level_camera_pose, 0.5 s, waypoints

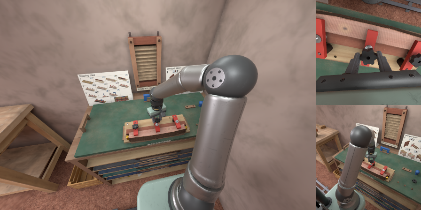R -6 566 449, 0 100 0, -88 0 -47, 40. Base. Camera 718, 0 69 73, 100 0 0
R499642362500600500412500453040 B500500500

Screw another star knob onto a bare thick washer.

R498643362500600500412500453030
